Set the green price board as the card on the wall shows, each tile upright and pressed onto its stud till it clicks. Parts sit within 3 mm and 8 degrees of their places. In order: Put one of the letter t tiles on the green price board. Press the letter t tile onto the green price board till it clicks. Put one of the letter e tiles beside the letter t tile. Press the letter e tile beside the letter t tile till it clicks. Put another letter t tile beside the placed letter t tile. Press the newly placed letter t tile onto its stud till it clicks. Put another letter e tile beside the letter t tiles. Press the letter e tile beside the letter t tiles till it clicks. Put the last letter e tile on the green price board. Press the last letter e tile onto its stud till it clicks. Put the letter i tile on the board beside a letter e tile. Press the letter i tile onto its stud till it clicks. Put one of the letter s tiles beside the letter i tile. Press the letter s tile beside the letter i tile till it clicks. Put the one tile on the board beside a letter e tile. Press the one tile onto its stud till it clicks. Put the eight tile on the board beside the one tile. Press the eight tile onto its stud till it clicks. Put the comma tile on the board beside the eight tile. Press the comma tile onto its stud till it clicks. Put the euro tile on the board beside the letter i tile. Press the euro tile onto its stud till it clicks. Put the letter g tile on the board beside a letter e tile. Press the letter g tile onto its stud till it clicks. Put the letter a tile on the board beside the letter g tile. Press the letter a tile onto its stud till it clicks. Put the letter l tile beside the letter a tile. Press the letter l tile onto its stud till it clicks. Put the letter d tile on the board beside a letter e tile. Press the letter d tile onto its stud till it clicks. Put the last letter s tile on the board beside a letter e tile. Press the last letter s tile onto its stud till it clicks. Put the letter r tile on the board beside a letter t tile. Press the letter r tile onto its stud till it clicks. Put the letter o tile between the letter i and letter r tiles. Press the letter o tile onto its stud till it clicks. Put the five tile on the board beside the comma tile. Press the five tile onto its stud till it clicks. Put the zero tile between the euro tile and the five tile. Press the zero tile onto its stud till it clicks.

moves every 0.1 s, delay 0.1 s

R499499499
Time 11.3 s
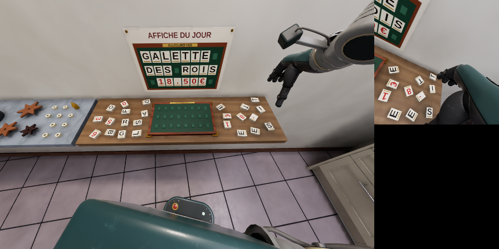C556 R570566328500600500521500598096t515488623i521606624m504606625r487607622l472604602e606500233

Rm500498500
Ri498500500m500481499r500489501l500498501
R498500499i496500500m500456485r500458494l502476507
Ri495500500m502446462r502437467l506446496
Rm502461457r503451448l507440468
Ri498500500m502484470r502479458l505463455
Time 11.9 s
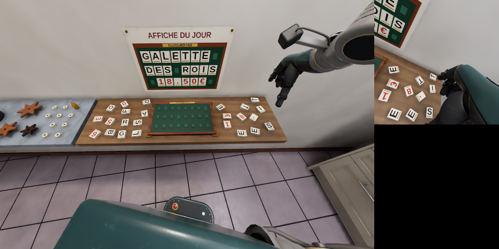C556 R570566328500600500521500598076t515488623i517605624m505552598r489549601l476560605e606500233

Rl501490466
Rm500499494l500501485
Rm500500496r500500498l501500496
R499496499r500500498l501500498
R499489499r500500498e501492499
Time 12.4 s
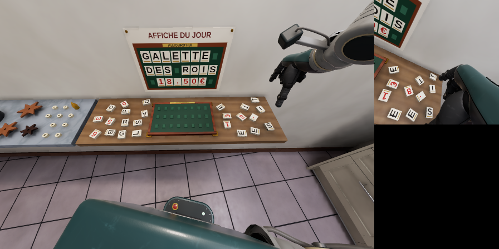C556 R570566328500600500521500598072t515488623i515606624m506544575r490539570l479538562e606500232

R498481499r500500498l500501498e501483500
R498476499l500501499e501479500
R498476499e501480499
R499479500r500501499e501481499
R499485500e502483501
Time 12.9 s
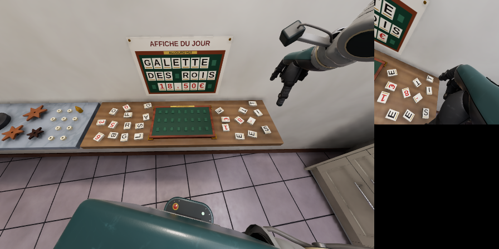C556 R570564328500600500521500598072t515488623i515606624m506544575r490539567l479539560e606498232

Rr500501499
hold
hold
hold
hold
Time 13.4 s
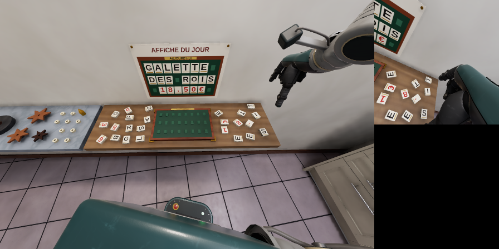C556 R570565328500600500521500598072t515488623i515606624m506544575r490540566l479539560e606500233

hold
R499499498
R502498498501501500500
R506497497501502499500
R510495496501503499500e502501491
R513494495501504500500e502501488
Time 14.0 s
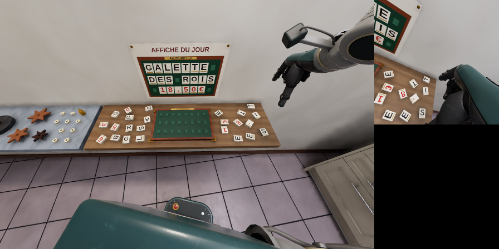C556 R573564327500600502524498597072t515488623i515606624m506544575r490540566l479539560e606500230

R516494494502504500500e503503486
R519493493502505499500e505505483
R522493491502506500500e505506482
R524493489502507500500e505507479
R526493488502507500500e506510478
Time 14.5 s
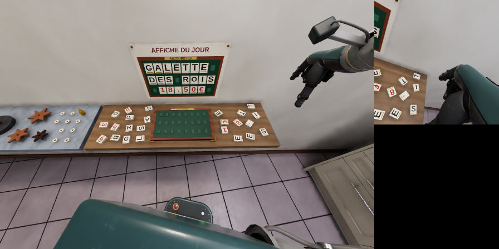C556 R585561323500600505534495594072t515488623i515606624m506544575r490540566l479539560e608503221

R527493487502507501500e506512477
R527494485503508502500e506513475
R526496484503508502500e506516475
R526499483502507502500e507519477
R525501484502507503500e507521478
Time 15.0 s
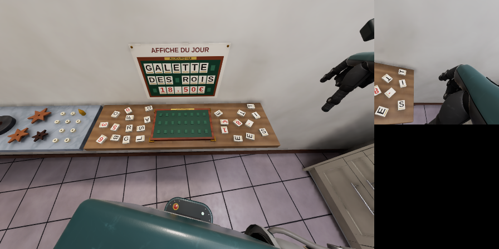C556 R599559316498599510546492589072t515488623i515606624m506544575r490540566l479539560e610508211

R522502484502507504500
R519505485502506504500
R517508486502505505500e508528483
R514510488502504505500e509532486
R510512491501503505500e508530490
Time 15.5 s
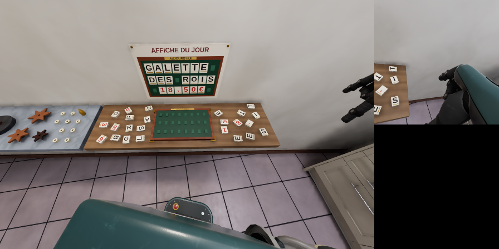C556 R611563308489598515556493582072t515488623i515606624m506544575r490540566l479539560e615524198

R505513494501501505500e507529494
R501513498501500506500e508530497
R498513501500499506500e508529502
R495514503500498505500e507527505
R491513506500497504500e507526508
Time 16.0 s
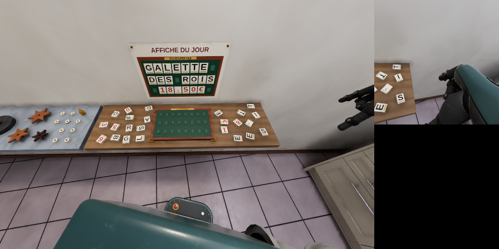C556 R612570307478596517556499583072t515488623i515606624m506544575r490540566l479539560e619540198

R488511509500496503500e507522512
R486510510499495502500e507520514
R483508511499494501500e506515516
R482506512499493500500e506512517
R482504513499493499500e505509519
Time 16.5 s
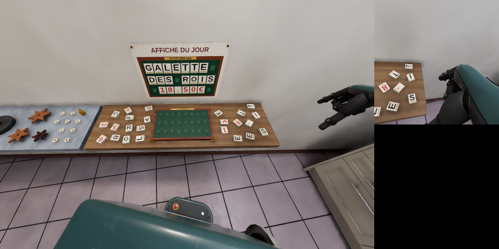C556 R605576313473596513548501588072t515488623i515606624m506544575r490540566l479539560e623550207

R481502513499493499500
R481500512499493498500
R482499511499493496500e503503520
R484497511499493495500
R485496509499494495500
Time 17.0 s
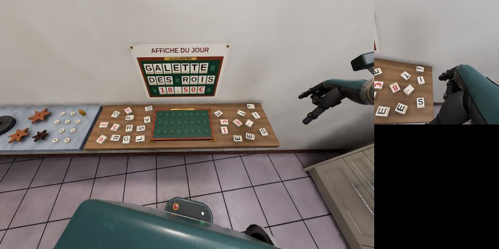C556 R596577320477597507536502593072t515488623i515606624m506544575r490540566l479539560e625554219

R486496508499494495500
R487495507499495494500
R489494507499495494500
R491494505498496494500
R493494504498497494500
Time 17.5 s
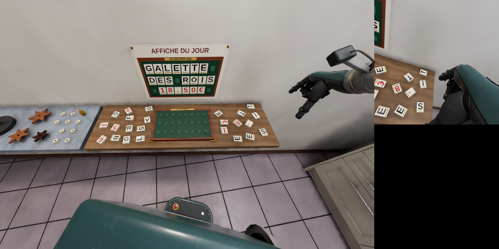C556 R591575324486599503527501596072t515488623i515606624m506544575r490540566l479539560e625556228

R493494503499497494500
R495495502499497494500
R496495501499498495500
R497495501500499496500
R497496501500499496500
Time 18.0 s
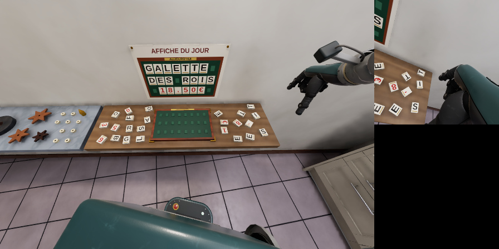C556 R589572325497600500523500597072t515488623i515606624m506544575r490540566l479539560e624557236

R497497500500499497500
R498498500
R498498500500500499500
hold
hold
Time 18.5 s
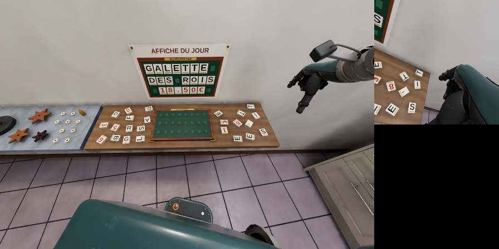C556 R589571326500600500522500598072t515488623i515606624m506544575r490540566l479539560e624557238

hold
hold
hold
R498499498
R497499498
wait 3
B501498504
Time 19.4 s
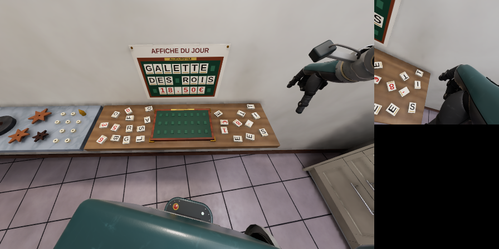C556 R589571326500600500522500598072t515488623i515606624m506544575r490540566l479539560e624557238

B505490517
B511480536
B517471551
B520467558
B519468555
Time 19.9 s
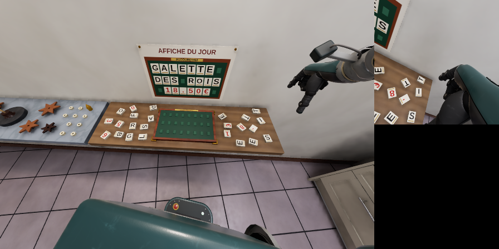C556 R590571326500600500522500598072t515488623i515606624m506544575r490540566l479539560e627557242

B515475545
B509485527
hold
hold
hold
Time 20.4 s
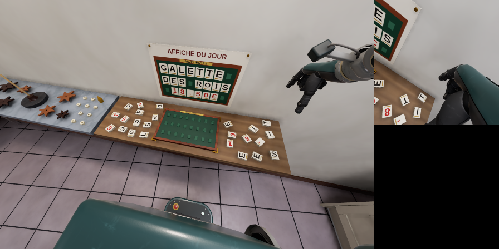C556 R588571325500600500522500598072t515488623i515606624m506544575r490540566l479539560e623557237

hold
hold
hold
hold
hold
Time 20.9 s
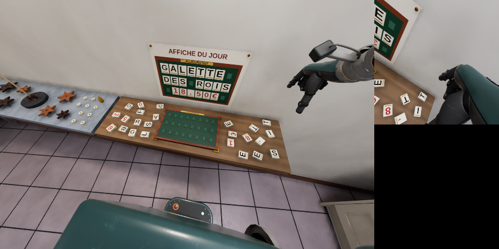C556 R589571326500600500522500598072t515488623i515606624m506544575r490540566l479539560e624557238

R498506500500502500500t500502500i500499500
R500514503500504500500t500507502i500493502
R500523505500506500500t500512501i500488501
R500530507500508500500t500515501i500485501
R500533507500509500500i500488500
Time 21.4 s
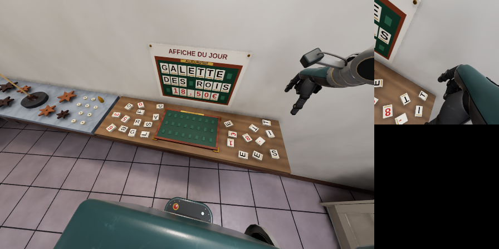C556 R589577327500600500527500596061t515495625i515598626m506544575r490540566l479539560e624558238

R500533508501509499500t500510500i500488500
R500534507501509499500t500511500i500488500
R501534507500509500500t500511500i500489500
R501534508500510500500t500509500i500495500
R501533508500510500500t500502499i500495499
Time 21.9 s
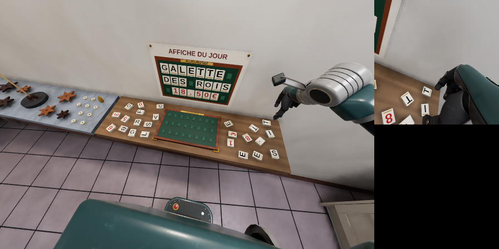C556 R591598332500600500545500589030t515515625i515576626m506544575r490540566l479539560e623566241

R500533507500509500500t501519496i502478495m500500497r500500498l500500498
R500533507501509499500t500502500i500499500m500499500r500500499l500500499e496510508
R500534508501509499500t501512498i501492498m500500499r500500499
R501533508500509500500t499493501i498511502m500500501r500500501l500500501
R501534508500509500500i499508501
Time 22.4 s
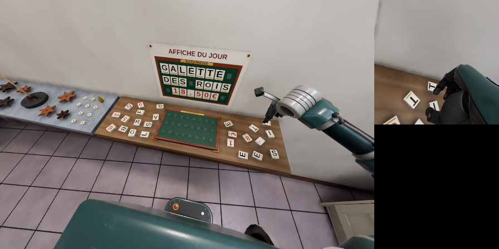C556 R592616337500600500560500580012t516527623i516565624m506543573r490540565l479539559e620573247

R501533508500509499500m500500501
R500532507500509499500
R500530507501509500500
R500525505501507500500
R500518503500505500500
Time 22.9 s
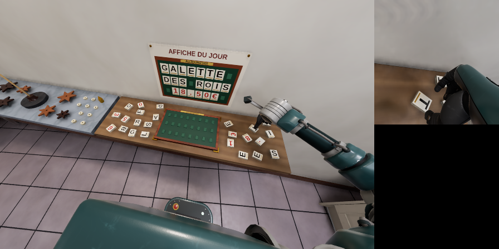C556 R593634341500600500573500569024t515520624i515574625m506543574r490540566l478539559e616581252

R500509501
R499503500
hold
hold
R498506499
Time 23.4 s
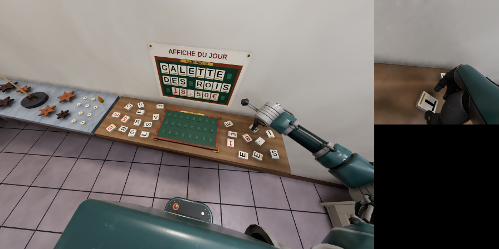C556 R593638342500600500575500566024t515520624i515575625m506543574r490540566l478539559e615583253

R498512499e499502501
R499512499e499502501
R499507500t501503500i500498500e499502501
R499504499t501505500i500496500
R499501499
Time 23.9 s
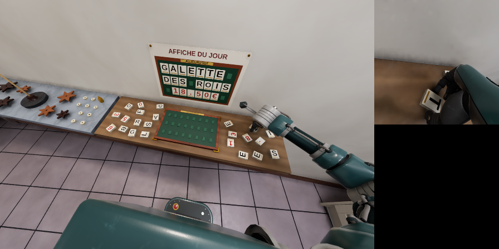C556 R593643342500600500575500566022t515521624i515574625m506543574r490540566l478539559e615584253

Rt500504500i500496500
Rt500499500i499500500
Rt501514497i502486497m500500499r500500499l500500499
Rt503532488i505468488m500500497r500500497l501500497
Rt505544478i507457477m500500497
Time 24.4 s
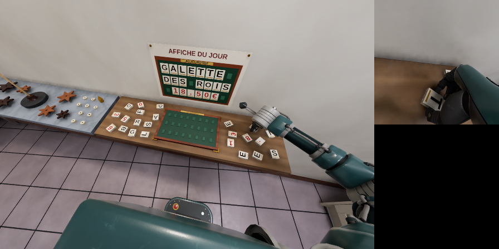C556 R593643342500600500575500566014t516527624i516569625m506543573r490540566l478539559e615584253

R499498499t504539482i506461481m500500497r500500497l501501497
R499490499t504535485i506465484m500500497r500500497
R497481500t504529489i504469488m500500497r500500497l500500498
R489478501500493500500t503523492i504476492m500500497r500500497l500500498
R479479503500485500500t502516496i503483496m500500497r500500497l500500498
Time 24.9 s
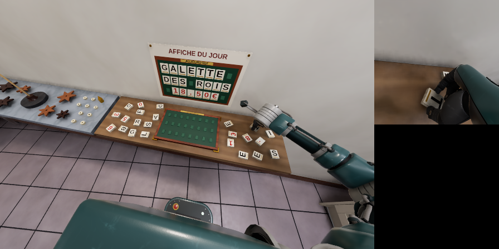C556 R592638342500600500574500567013t515528624i516568625m506543568r490540561l479540555e615582253

R467483505500476500500t501511497i500488497m500500497l500501498
R457488507500468500500t501507499i499491498m500500497r500501498l500501498
R452494508500464500500t501506499i500494499m500501498e499495507
R451497508500463500500t501505499i501495499r500501499l500501499
R451499507500463500500r499502499
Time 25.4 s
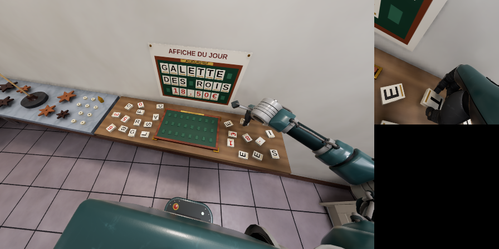C556 R572632346501600500529500596016t515526624i515569625m506544564r490541557l478541552e615580257

R452500508500463501500t501506499m500500501
R452500508500463501500t501509498i501491498
R451500508500463501500t501512497i501488497m500501500
R451500507500463500500t501513497m500501499
R452500508501463500500t501513497i502487497r500501499e482497529
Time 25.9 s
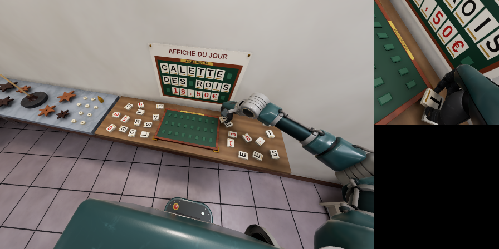C556 R546632351500600499460501592016t516526624i515568625m506545564r490542557l478542551e609580268

R452500508500463501500m500500499
R452500508500463501500
R452502507500463500500
R454504507500465500500t501512497i501488497
R463504506501472500500
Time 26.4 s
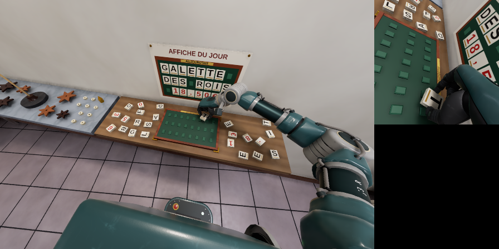C556 R521633356500600499411501546015t516526624i516568625m506545563r490543556l478542551e592581286

R474505503501480500500t500511497i501489497
R487503500500489500500
Rt500510498i501490498
Rt501512497i502489497
R499500499t501513497i502487497
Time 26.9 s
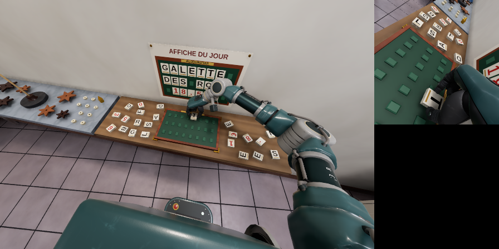C556 R512634358500600500402500522016t515526624i515568625m506545563r490543556l478542551e586583291

Ri502488497
Ri501487497
hold
R499500499
Rt501512497i502488497
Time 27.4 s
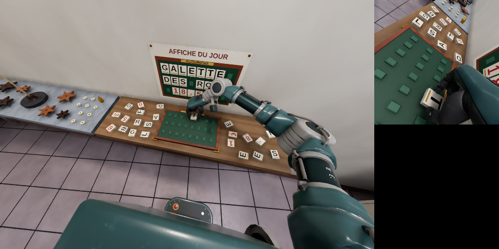C556 R512635358500600500402500522015t515526624i515568625m506545563r490543556l478542551e585583291

R499500500t501511498i502490498
Rt501510498i502491498
Rt500509498
R499503499t501508498i501492498
R500509499500499500500t500507499i500493499
R500511499m500500501
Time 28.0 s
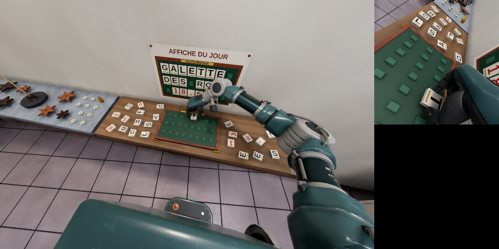C556 R512636358500600500402500522016t515526624i515568625m506545563r490543556l478542551e585584291

R499510499501499500500t501508498i501492498
R499506499t500504499i501496499
R499502499500500500500t500500499i501500500m500500499
Rt500499500i500501500m500500499
Rt500499500i500502500
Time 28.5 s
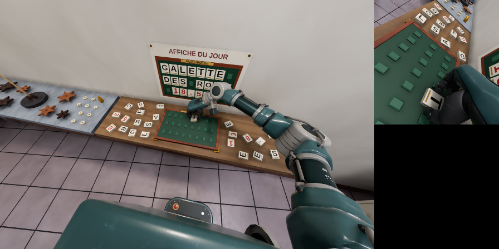C556 R512639358500600500402500521018t515524624i515570625m506545563r490543556l478542551e584586291

Rt500498500i500502500
Ri500502500
R499496499t500495500i500503500m500500502r500499501l500499501
R499488499t500494500i500504500m500499505r500500503l500500503
R496485500501500502500m500498507r500499504l500499504
R490489502501500506500t500499500i500501500m500499507
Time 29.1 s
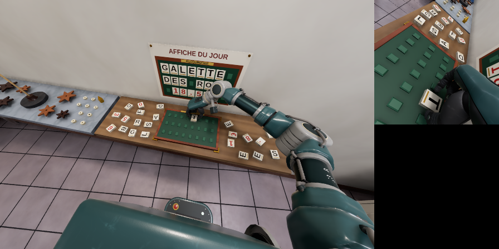C556 R511636358499600501402499521026t515519624i515575625m506544568r490542559l478541554e585584291

R485495502501500509500m500500506r500497504l501497504
R484498503502500509500r500498504l501498503e496507499
R488503502502500507500l501499503
R494510500m500500501r500500502
R498514498500500501500r500500502
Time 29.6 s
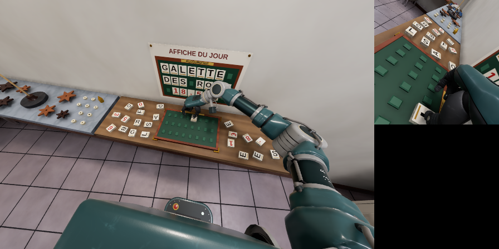C556 R505635360486599503403486520026t515519624i515575625m506544574r490540564l479539559e583588290

R499519497r500500502l500500501
R499521498
R498521498
Rt499499502
hold
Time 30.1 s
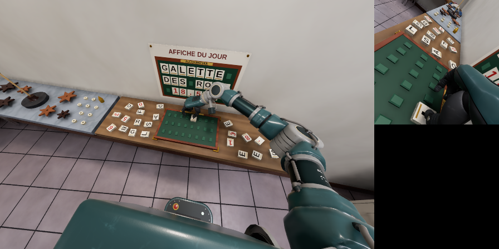C555 R505636362487599504403487521024t516520623i515575625m506543574r490540566l478539560e582588293

Rt499499502
R498512498t498498502
R498497499
R505489498502498502500t499493501i500505500
R518488495505494501500
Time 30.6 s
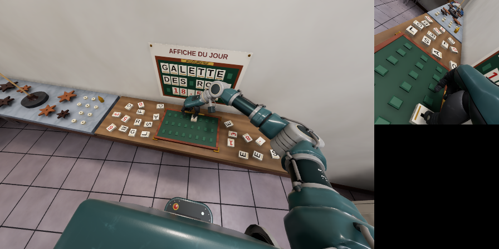C556 R506634360487599503403487519028t514517625i515576625m506543574r490540566l478539560e584587290

R535492489508489498500t501497499
R550495486511485496500i500501500e530493480
R560498486513482495500e533492476
R564500486514481495500e532494472
R563503486514481497500e529498469
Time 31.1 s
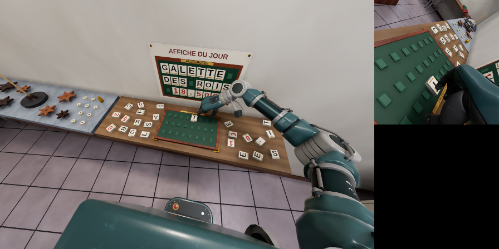C556 R534632354491597521401493489033t515514624i515579625m506544574r490540566l478539560e599584278

R563506486514481498500e525499469
R555512488512484499500e519501473
R541519490509488499500
R524518494506492499500
R509509498
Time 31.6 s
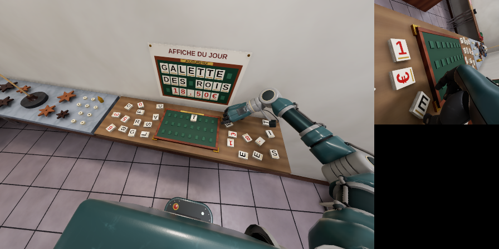C556 R559638349485591538407500464033t515514624i515579625m506544574r490540566l478539560e608586266

hold
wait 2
R499499499
hold
R499498499
hold
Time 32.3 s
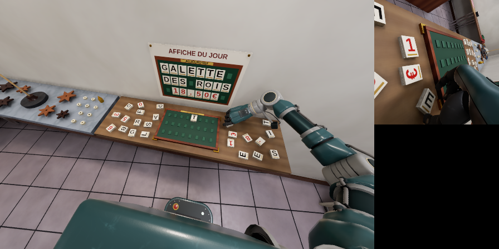C556 R560639349485591538407500463033t515514624i515579625m506544574r490540566l478539560e608586265

hold
hold
R499505500
R499510501
R499511501
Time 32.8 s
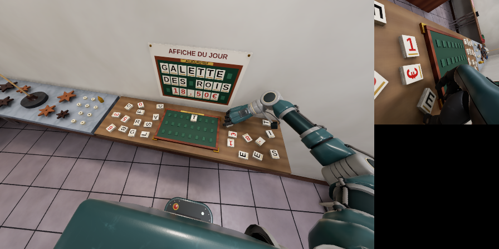C556 R560641349485591538407500463033t515514624i515579625m506544574r490540566l478539560e608587266

R499508500t500503500i500497500
R499504499t500505500i500495500
Rt500505500i500495500
Rt500505500i500495500
Rt501510499i501490499
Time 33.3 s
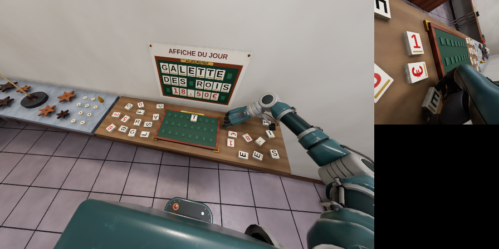C556 R560643350485591538407500463026t515518624i515576625m506544574r490540566l478539560e607587266

Rt503530492i504470492m500500497r500500498l501501498
R498500499t503534489i505466488r500500497
R499492499t503527492i504472491m500500497r500500497l501501497
R498483499500501500500t502521495i503477494m500500497r500500497
R492478500500507500500t501513497i502486497m500500497r500500497l501500498
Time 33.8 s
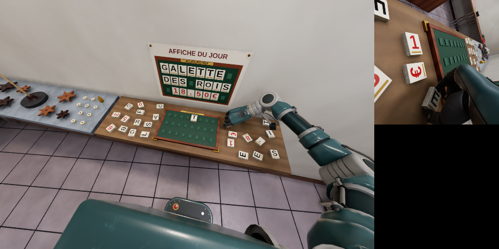C556 R560641349485591538407500463021t515522624i515573625m506544571r490540563l479540557e607587266

R484480501500515500500t500504499i501495499m500500497r500500497l500500498
R475484503500524499500t500503499m500500497r500500497l500500498
R468488504500531499500i501495500r500501498l500501498e506493495
R465492504501534500500t500505500r500502499l500501499
R466496504501533501500t501508499i501493499e497503503
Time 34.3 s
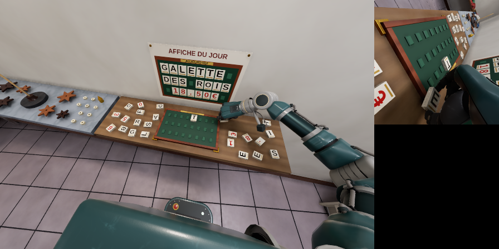C556 R548632352505592540400501509024t515520624i515573626m506544566r490541559l479541553e610583263

R467498504501532501500m500501499r500501499e490511508
R467499505500532500500t500507499l500500499
R466499506501533500500t500506499i500495499
R465499507501535500500m500500501l501500500
R465499507501537500500r500500501
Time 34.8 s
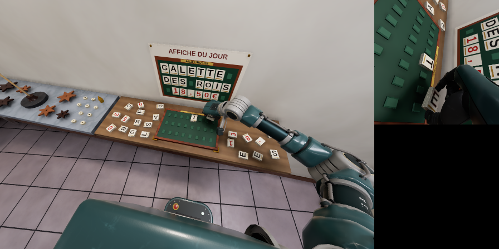C556 R531632355526592531424500565024t515520624i515573625m506545565r490542558l478541553e599593273

R465499507501538499500i501494499
R465499508501538499500t501507499i501493499
R465500508500537500500
R465502507500537500500t501508499i501492499m500500499r499500499
R466504507500537499500r499501499l500500499e432503525
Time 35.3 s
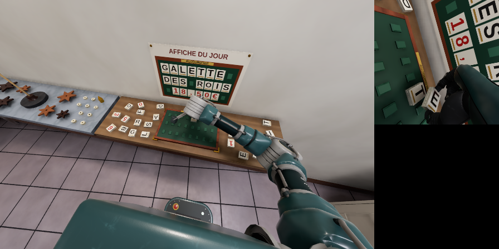C556 R513632359539592507483499598024t515520624i515573625m506544566r490542559l479541553e568603288

R470506506500533498500
R477506504500525499500t500507499i500493499m500500499
R485505501500516500500t500505499i500495499m500499500e471494508
Rt500504499m500500501r500499501l500500501
Ri501496499m500500502r500499502l500500502
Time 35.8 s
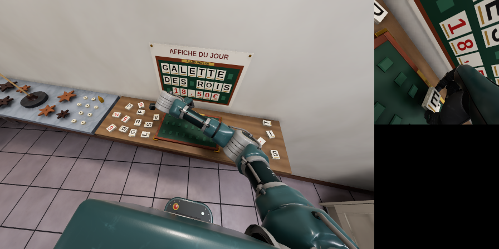C556 R503635360539591491522500597024t515520624i515573625m506544565r490542558l478541553e548602295

R501501499i501495499m500500502
Rt500506499
R500503499t501509499i501492499l501500500
R500508498500499499500t501510499i501491499m500500498r500501498l501500499e504496503
R500512498m500500497r500501497l500501498e506495503
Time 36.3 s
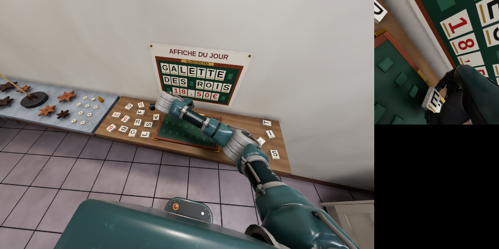C556 R503637360540591492521500598023t515521624i515573625m506544567r490542560l478541554e549601295

R500511499500499500500t500508499e503498501
R500507499t500504499i500495499m500500499r500500499
Rt500501500i500500499m500500502r500499502l500499501
Rt500499500i500501500l500500501
Ri500502500r500500501l501500501
